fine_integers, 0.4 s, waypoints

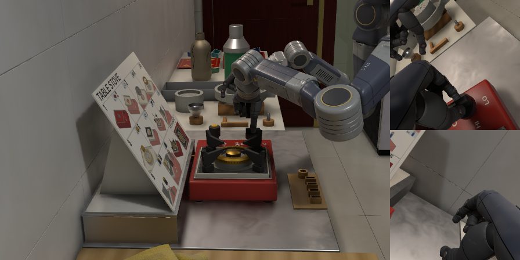R 516 -119 153, 47 9 -88, 88 -3 47, 26, tips 15 18 125, 15 75 125, 6 44 74, -10 41 66, -21 39 60. L 454 36 110, 0 -3 -100, -1 100 -3, 0, tips 15 -36 124, 16 -57 125, 7 -45 63, -10 -43 56, -22 -42 50. Base. Camera 486 1432 605, 9 -94 -34, -100 -8 -3
51571,-11876,15266,19842,19751,5992,2619,1499,1824,12473,1522,7524,12529,625,4361,7425,-990,4068,6564,-2147,3861,5980,45449,3628,11027,235,-31403,540,0,1509,-3615,12409,1595,-5675,12535,672,-4546,6266,-994,-4286,5585,-2195,-4207,5047,0,0,0

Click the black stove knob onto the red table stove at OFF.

51569,-11916,15252,19836,19749,5989,2698,1515,1825,12478,1516,7506,12530,624,4384,7375,-992,4066,6542,-2108,3878,5905,45449,3628,10427,783,-31474,683,0,2009,-6215,11309,2088,-3193,11350,669,-4542,6249,-1005,-4307,5574,-2097,-4030,5197,8,72,2
